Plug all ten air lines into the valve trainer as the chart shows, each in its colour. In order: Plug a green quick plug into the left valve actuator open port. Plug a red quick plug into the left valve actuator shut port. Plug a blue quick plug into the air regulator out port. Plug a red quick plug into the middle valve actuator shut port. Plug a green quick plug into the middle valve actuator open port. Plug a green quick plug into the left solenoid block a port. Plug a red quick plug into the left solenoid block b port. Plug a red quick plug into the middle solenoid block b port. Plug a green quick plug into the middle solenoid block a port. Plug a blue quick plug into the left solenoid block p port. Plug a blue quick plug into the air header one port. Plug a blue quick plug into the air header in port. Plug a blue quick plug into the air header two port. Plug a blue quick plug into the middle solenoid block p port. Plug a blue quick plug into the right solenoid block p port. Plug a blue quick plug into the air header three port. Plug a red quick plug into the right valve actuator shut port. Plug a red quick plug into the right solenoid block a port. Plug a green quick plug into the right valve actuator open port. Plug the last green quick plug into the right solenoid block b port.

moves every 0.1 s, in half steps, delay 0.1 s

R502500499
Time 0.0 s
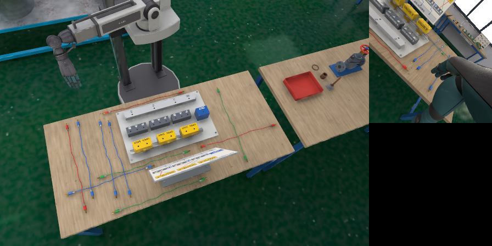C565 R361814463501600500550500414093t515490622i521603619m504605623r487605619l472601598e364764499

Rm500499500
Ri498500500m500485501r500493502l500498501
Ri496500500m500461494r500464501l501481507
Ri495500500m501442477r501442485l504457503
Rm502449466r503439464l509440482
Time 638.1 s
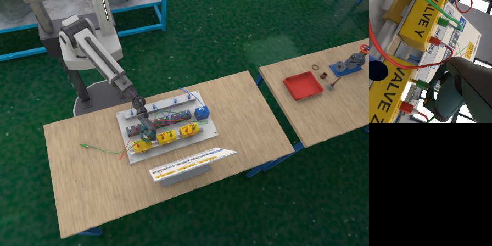C565 R469830370470535411594496467000t517538604i521555603m507533571r492529565l483531557e441802439

Rt501510494i500491495
R497502499i500492495
Rt501507496i501495497l500500499
R499502498t502505497i501496498l501500500
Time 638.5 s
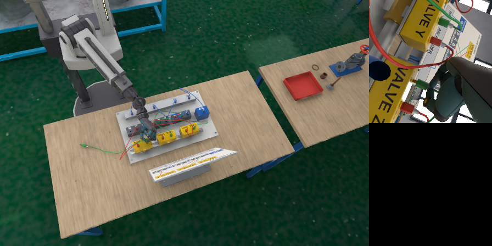C565 R469830370470535411594496467000t517538605i520554603m507532570r492529564l483531557e441803439

R499506498t501505497m500500501l501500501
R499510498m500500502l501500502
R499514496t502506496i501495497
R499516496t502507496m500501500l501500501
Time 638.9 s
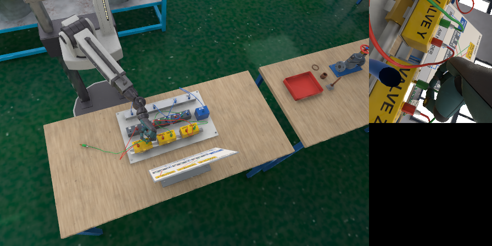C565 R469831370470535411594496467000t516538605i520555603m507532572r492529564l483531557e441804439

R497518497t502508495i501493496m500500499
R497518497t502509495l501500500
Rt502509495i502491495
R499506498t502510494m500500499
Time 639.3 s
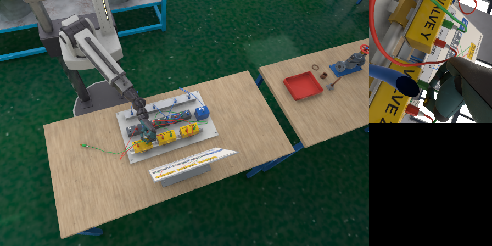C565 R469833370470535411594496467000t516538604i519555603m507533571r492529564l483531557e441805439

R499502496
R499496496
R499494496
R497494499t502509495i502493495
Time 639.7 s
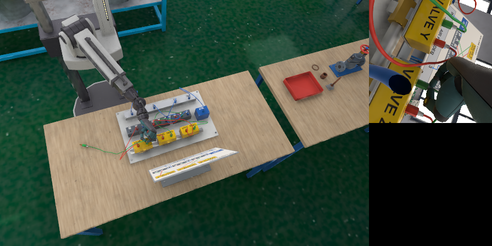C565 R469833370470535411594496467000t517538604i519554603m507533570r492529564l483531557e441804439

R497494499i502492495
Rt501510494
hold
hold
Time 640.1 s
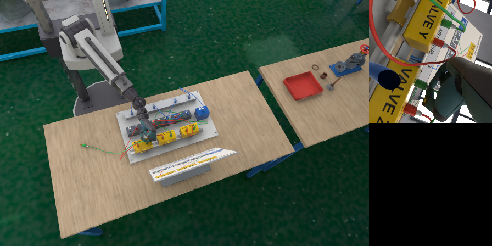C565 R469832370470534411594496467000t518538605i520554602m507533570r492529564l483531557e441804439

hold
Rt500509494i501494496m500500501r499500500l500500501
Rt500503498i500500499m500500506r500500504l500501504
Rt500496499i499508502m500502509r499501510l500501511
Rt499493499i498510502m499502510r500501508l500500508
Rt499492500i498511503l500500505
Ri499505501r500501503l500501502
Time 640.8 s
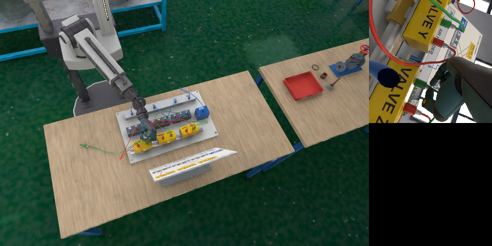C565 R469832370470535411594496467000t517534604i518562604m507534580r492530574l482531565e441804439

Rt500499500i499503501m500501503l500501502
Ri500501500m500501503r499501503l500501502
R501500502m500501503l500501504
R502496510m500501503r500501502
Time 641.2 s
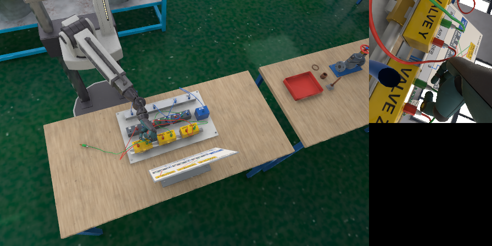C565 R469832370470535411594496467005t517531604i518566605m506535584r491531577l482532568e441804440

R505490519i500499500m500501503
R508486527
R510478533
R510470535i500499500
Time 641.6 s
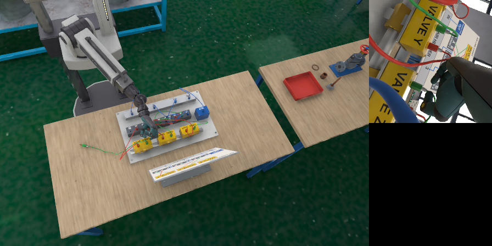C565 R471829376470535411594496467005t517531604i518565605m506536587r492532578l482532570e442801445

R508472527
R504486511
R501496502
hold
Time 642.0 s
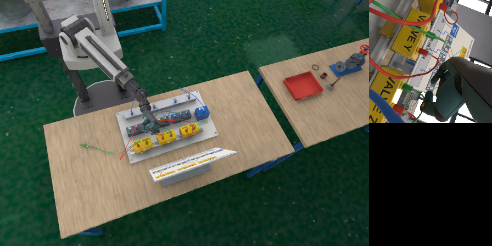C565 R472825380470535411594496467004t517531604i518565605m506536587r492532578l482532570e442798448

hold
hold
R513494502
R529484509
R539470514
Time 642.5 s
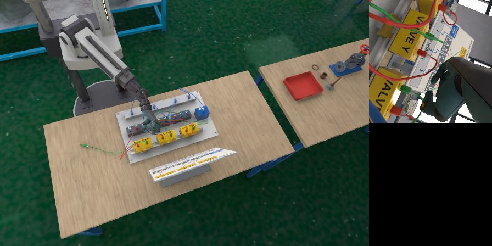C565 R475824381470535411594496467004t517531604i518565605m506536587r492532578l482532570e445797449

R541452515
R529430509
R511410502
R494412496
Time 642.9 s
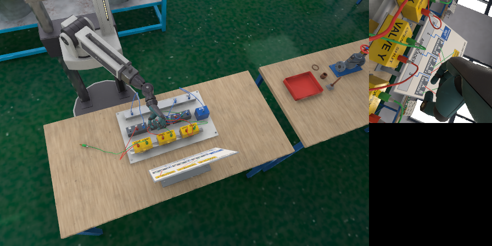C565 R481810383470535411594496467004t517531604i518565605m506536587r492532579l482532570e450785451

R487428492
R487460494
R494486496
hold
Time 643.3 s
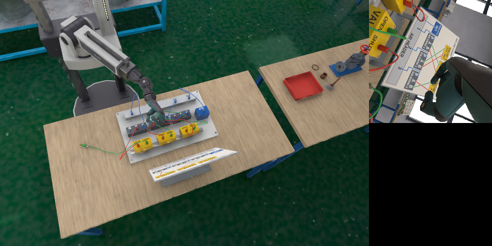C565 R480800383470535411594496467004t517531604i518565605m506536587r492532579l482532570e448778450

hold
hold
hold
hold
B499497500
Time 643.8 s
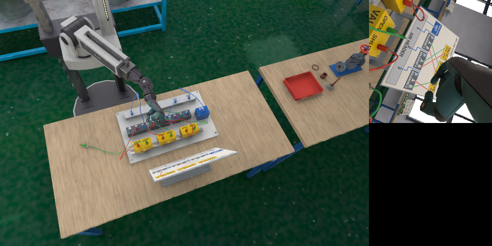C565 R480800383470535411594496467004t517531604i518565605m506536587r492532579l482532570e448778450

B498488500
B497475500
B496462500
B494451500
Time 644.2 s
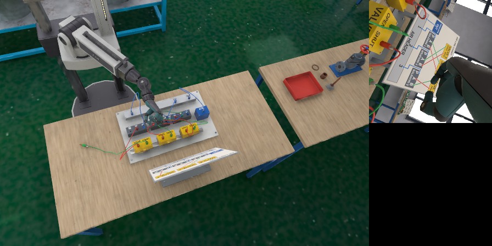C565 R473800381470535411594496467004t517531604i518565605m506536587r492532578l482532570e438778448

B493443500
B493438500
B493435500
B492436500
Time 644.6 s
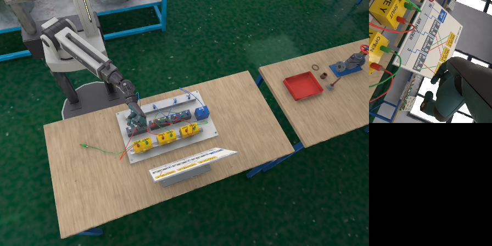C565 R449800375470535411594496467004t517531604i518565605m506536587r492532579l482532570e414778442

B493441500
B494449500
B495458500
B496470500
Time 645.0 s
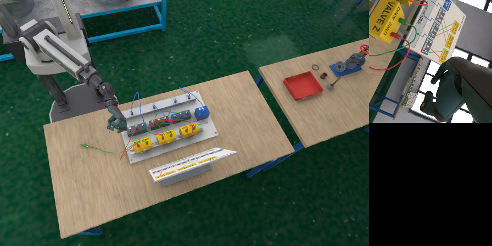C565 R426800369470535411594496467004t517531604i518565605m506536587r492532578l482532570e393778437

B498484500
hold
hold
hold
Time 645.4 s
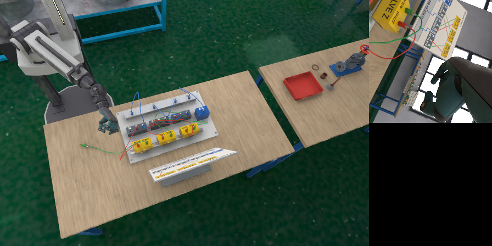C565 R420800368470535411594496467004t517531604i518565605m506536587r492532579l482532570e389778436

hold
Rt500499500
R494496502507494502500t500496500i499503500
R492496507513488506500
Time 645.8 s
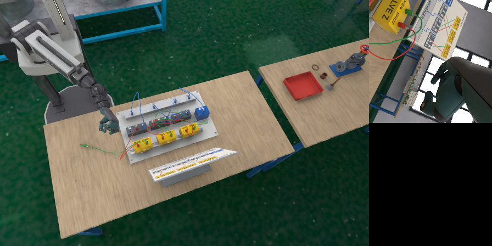C565 R420800368470535411594496467005t517531604i518565605m506536587r492532579l482532570e388777436

R487504505518484508500
R485514499522480509500i500501500
R482520496525478510500
R479524495525478510500
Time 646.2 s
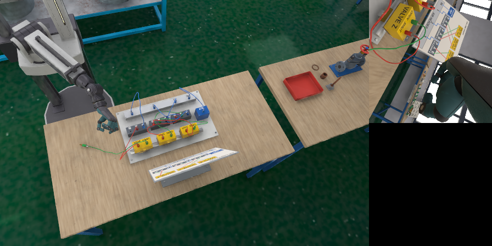C565 R418802369479546414598506480010t517528604i518568605m506536587r492532578l482532570e382772432

R475528496526478512500
R471530498527476511500
R465536502530472513500
R457544505535470515500
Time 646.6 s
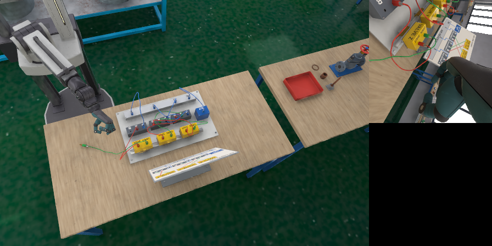C565 R413809370489560421599516498010t517528604i518568605m506536587r492532579l482532570e374770425

R452548509538468516500
R452552509538466516500
R455554505538466516500
R458556500538466518500
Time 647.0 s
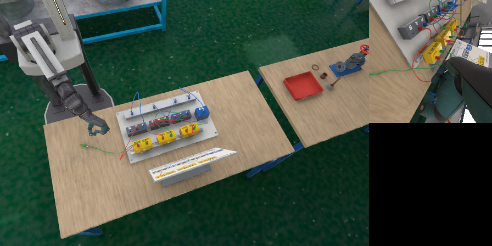C565 R405819373498577436593524527010t517528604i518568605m506536587r492532579l482532570e366771413

R461556497540466517500
R460558495541468519500
R460562495539468520500
R460562495539468520500
